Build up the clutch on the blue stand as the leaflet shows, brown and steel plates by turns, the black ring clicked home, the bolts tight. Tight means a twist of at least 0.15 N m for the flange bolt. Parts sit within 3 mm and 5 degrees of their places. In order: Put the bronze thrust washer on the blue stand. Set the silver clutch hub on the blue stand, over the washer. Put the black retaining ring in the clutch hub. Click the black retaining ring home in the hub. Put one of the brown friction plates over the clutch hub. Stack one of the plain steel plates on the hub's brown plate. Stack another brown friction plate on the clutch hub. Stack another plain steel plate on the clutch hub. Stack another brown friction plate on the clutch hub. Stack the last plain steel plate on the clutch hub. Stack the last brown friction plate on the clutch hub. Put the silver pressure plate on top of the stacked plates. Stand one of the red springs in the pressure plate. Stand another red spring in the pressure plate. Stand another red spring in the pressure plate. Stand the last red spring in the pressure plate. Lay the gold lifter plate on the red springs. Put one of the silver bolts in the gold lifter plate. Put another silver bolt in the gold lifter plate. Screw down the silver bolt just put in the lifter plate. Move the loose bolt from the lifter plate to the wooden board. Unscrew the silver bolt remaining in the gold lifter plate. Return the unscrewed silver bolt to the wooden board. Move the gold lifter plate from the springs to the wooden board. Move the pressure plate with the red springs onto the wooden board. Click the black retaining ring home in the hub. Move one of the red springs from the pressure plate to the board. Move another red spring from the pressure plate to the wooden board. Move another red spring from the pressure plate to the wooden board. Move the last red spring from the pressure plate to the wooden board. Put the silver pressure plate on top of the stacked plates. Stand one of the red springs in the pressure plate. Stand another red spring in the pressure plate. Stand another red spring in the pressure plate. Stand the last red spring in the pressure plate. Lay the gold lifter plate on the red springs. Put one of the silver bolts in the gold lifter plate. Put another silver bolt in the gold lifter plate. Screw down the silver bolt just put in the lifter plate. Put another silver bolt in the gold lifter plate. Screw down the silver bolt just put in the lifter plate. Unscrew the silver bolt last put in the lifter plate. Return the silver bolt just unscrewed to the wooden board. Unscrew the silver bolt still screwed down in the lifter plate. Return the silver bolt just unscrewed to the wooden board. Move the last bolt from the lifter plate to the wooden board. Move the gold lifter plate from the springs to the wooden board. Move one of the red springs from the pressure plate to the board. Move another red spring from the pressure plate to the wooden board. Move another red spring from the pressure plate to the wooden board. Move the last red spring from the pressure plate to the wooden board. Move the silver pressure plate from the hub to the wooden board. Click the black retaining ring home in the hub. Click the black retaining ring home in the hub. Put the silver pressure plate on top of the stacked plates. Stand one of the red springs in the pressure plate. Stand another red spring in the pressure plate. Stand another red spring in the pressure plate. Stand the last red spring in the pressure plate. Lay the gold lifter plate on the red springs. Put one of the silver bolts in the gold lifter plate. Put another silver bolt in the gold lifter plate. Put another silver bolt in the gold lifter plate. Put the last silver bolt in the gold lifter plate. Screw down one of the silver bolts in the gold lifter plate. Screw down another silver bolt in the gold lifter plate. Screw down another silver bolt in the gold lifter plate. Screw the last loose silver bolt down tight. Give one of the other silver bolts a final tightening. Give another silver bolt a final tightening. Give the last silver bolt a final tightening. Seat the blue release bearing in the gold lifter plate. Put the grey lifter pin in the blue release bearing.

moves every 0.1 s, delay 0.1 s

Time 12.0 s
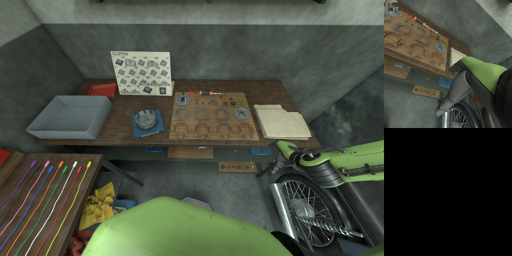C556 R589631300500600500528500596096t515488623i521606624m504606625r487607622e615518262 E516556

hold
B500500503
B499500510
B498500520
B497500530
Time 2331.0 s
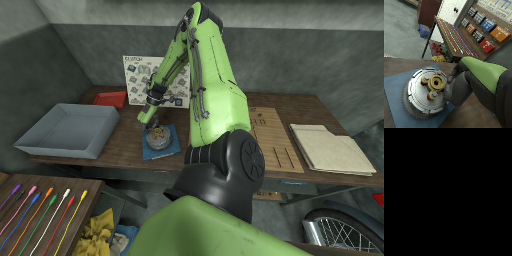C552 R453629348501600494431496427000t518536606i518556608m507545563r490542556e509528352 E434552

R500501501495514499500t500506497i501493496
R500500501497509499500t500502499i500498499
Rt500499500i500501500
Rt500497500i500502500
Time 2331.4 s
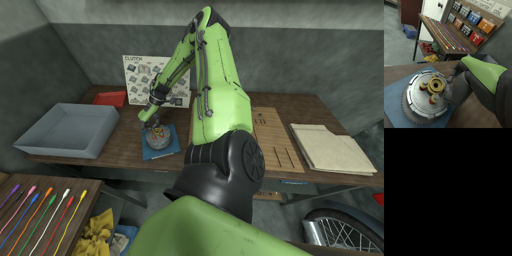C552 R453629348500599488420493440000t518536606i518556608m507545563r490543556e515530353 E434552

Rt500496501i499504500
Rt500497500i499505500m500500501r500499501
R501500499t500499500m500499505r500499505
Rm500498507r500499506
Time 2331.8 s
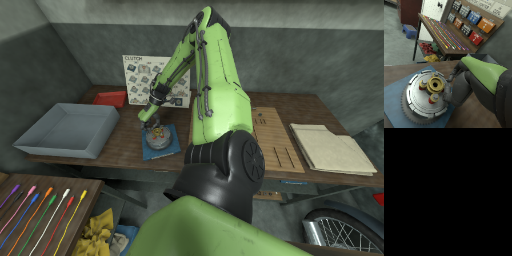C552 R453629348500599488420493440005t517532606i518561608m507545563r490542556e515530353 E434552

Rm500498508r500500506
Rm500500506r500499505
Rr500499504
Rr500499503
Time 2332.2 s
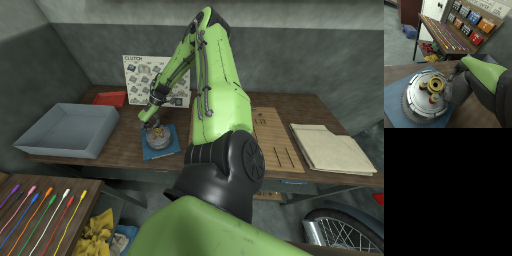C552 R453629348500599488421493440005t517532606i518562608m507543572r490541564e515530353 E434552

Rm499500501
R500499500500499500500
R500499500503494501500
R500500499505488502500m500500501
R500500498505485502500
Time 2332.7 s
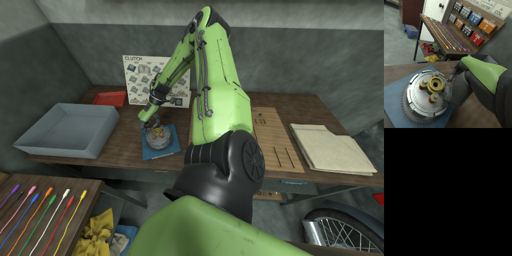C552 R453629348500599489423493437005t517532606i518562608m506543574r490540566e514530353 E434552

R499500499505484501500
R499500499504484500500
R500500499503484500500
R500500499503484501500
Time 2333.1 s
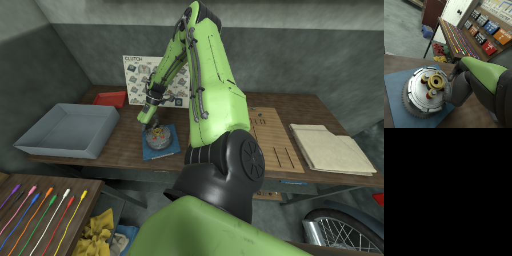C552 R453629347500600497440497420005t517532606i518562608m506543574r490540566e507527352 E434552

R500499499503484501500
R500499499502485500500
R500500499502485499500
R500500499501484499500
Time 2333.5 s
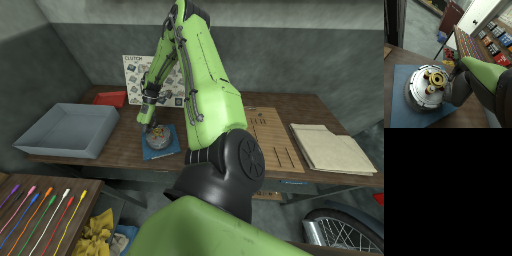C552 R453629347499600500460500408005t517532606i518562608m506543574r490540566e500525350 E434552

R501500500500484500500
R501500500499484500500
R501500499499484500500
R500499499499485500500
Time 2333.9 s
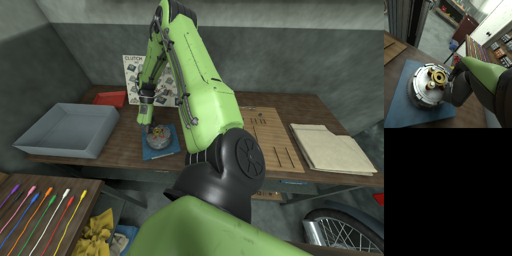C552 R453629347500600500484500401005t517532606i518562608m506543574r490540566e492525348 E434552

R500500499498486500500
R500500500499491500500
R500500500
hold
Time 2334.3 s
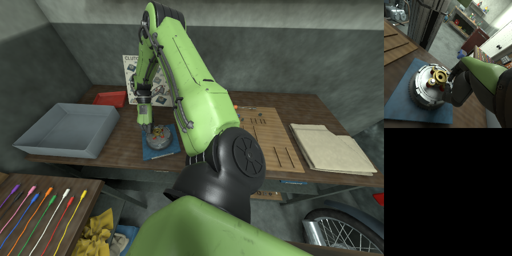C552 R453629347500600498503498400005t517532606i518562608m506543574r490540566e486526346 E434552

Rt500504500i501495499
Rt500505500i501494499
hold
Ri500495500
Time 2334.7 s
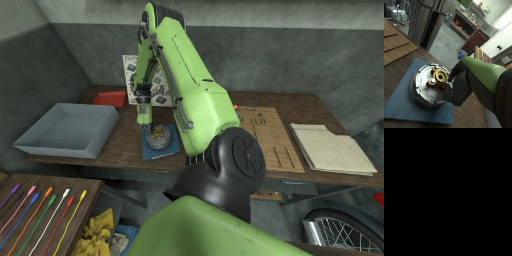C552 R453629347500600498503498400001t517535606i518558608m506543574r490540566e486526346 E434552

Rt500497500i500499500
Rt501500498i501497498m500500499r500500499
Rt501504497i501495496m500500497r500500497
Rt501506497i501493496
Rm500500497r500500497
